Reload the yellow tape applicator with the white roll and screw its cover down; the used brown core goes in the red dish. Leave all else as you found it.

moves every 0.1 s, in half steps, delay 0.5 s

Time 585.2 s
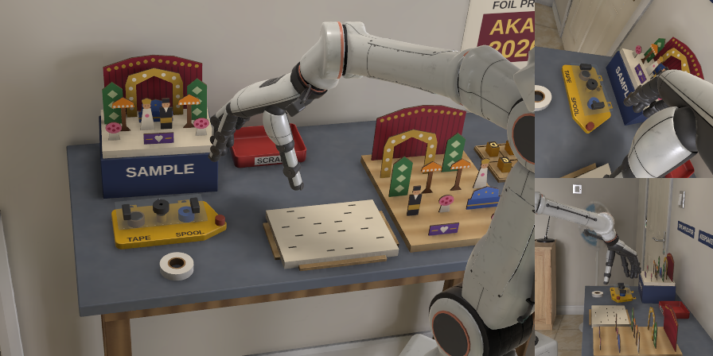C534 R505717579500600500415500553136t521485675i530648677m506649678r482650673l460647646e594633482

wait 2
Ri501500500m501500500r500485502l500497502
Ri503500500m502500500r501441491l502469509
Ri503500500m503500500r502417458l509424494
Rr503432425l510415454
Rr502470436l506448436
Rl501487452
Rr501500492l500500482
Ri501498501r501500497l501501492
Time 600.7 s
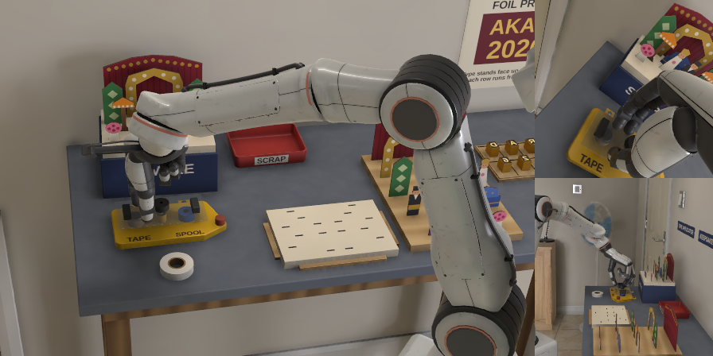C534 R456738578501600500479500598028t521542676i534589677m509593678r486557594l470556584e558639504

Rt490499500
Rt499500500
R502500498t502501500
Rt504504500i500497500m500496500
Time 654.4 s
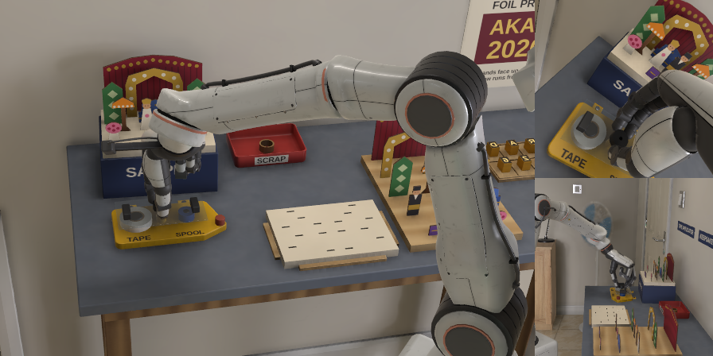C534 R463738579500600500479500598021t521544676i534587678m509586678r486561579l469559572e562637504

R509502553t500499500
R466502559i499492498
R452500517i500499500m500503500r500499505l501498503
R446496487i500501500r500499506l501497504
R436496491t510503500r500499506
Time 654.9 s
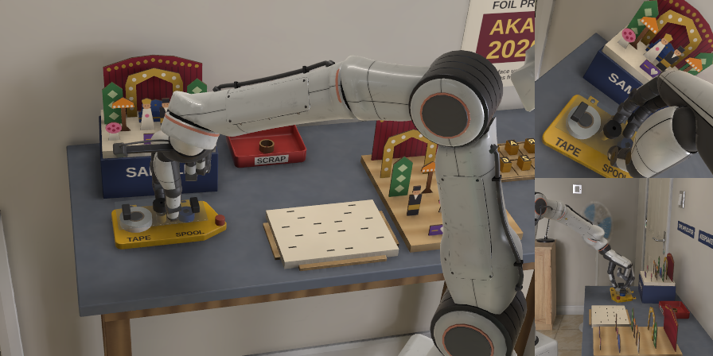C534 R470738577500600501479499598030t521542676i535600680m509588678r486560580l469559572e567636502

R448496471t516511500l500499502
R480498430t514520498l500500502
R523498432t503508499r500500502l501500502
R554496480t498500500i500501500r500500503l501500505
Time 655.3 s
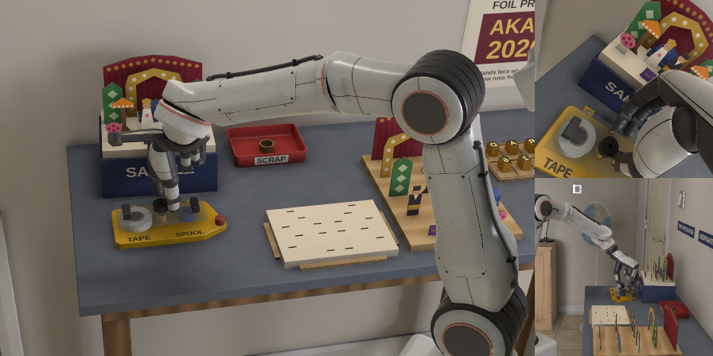C534 R464739584501600499479501598032t511536676i534589678m509591678r486559583l469558574e562638506

R575500514t496497500m499494498l501500502
R586502512m497484496r500499502l500500502
R556502529t499498500i498494499m498483495l500500501
R511504567i496483497m499495498r500499501
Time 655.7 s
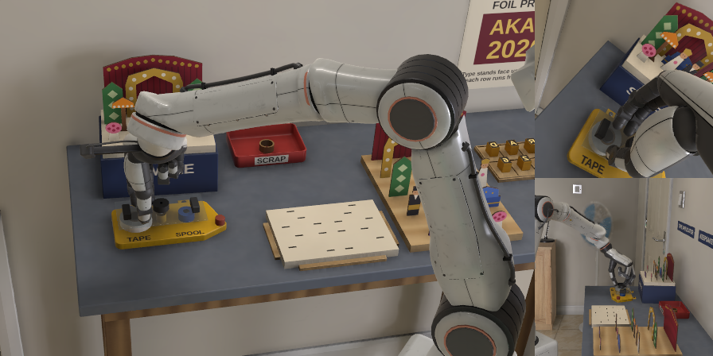C534 R456739573500600501479500598027t525544676i534590678m509593678r486558587l469556578e557639505

R468502563i498488498m500501501
R452500515i500498500m501503501r500500502l501500502
R446496487i501502501
R436496491t509504501m500502500
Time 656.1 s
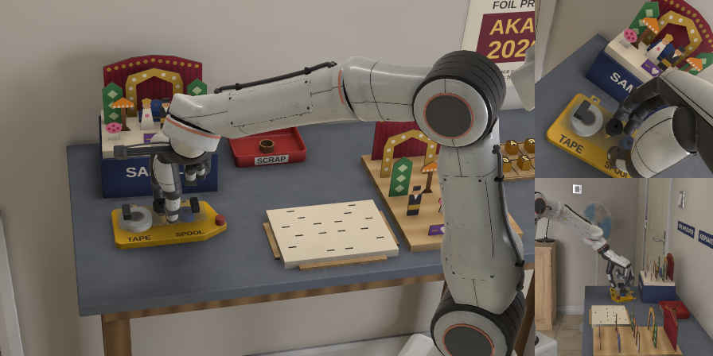C534 R470738576499600501478499598035t522542676i536605680m509591678r486558590l470556581e568635501

R450496471t516511500
R481498432t514519499
R521498432t504508499
R554496478t498500500r500500501
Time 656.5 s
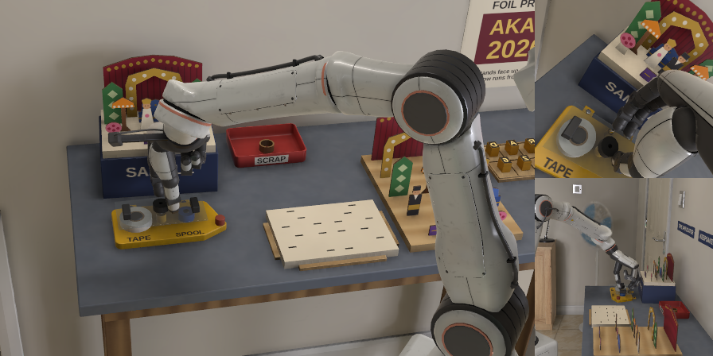C534 R464739584501600500479501598032t510537676i533589677m509590678r486557592l470556583e562638506

R576500512t496497500m499494499l500500501
R588504512m498485496
R556502529m499483495
R511504567i495483497m500494498
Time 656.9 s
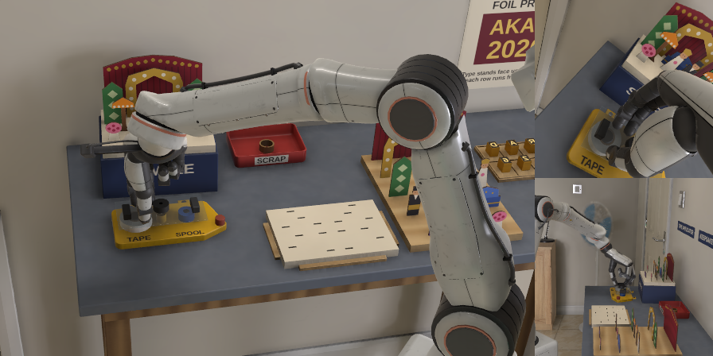C534 R456739574500600500479500598027t525544677i534591678m509593678r486557593l470556584e557639505

R468500563i497487497m500501501
R452500519i500498499m500503501
R446496487i501502500m500503501
R436496491t510504500i501503501
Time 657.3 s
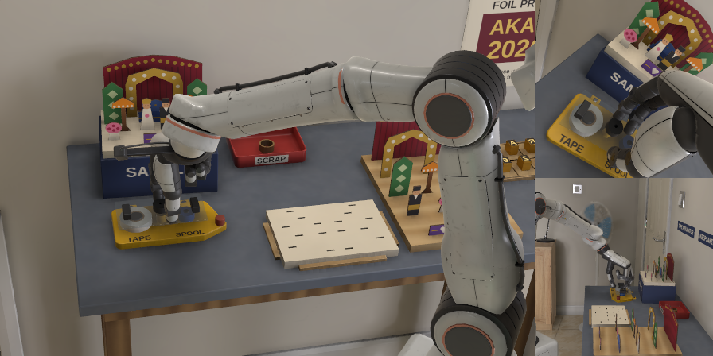C534 R470738576499600501478499598036t522542677i537605680m509591678r486557593l470556584e568635501

R449496469t518509500i500502501
R481498432t516519498
R523498434t504507499
R552496481t498500500
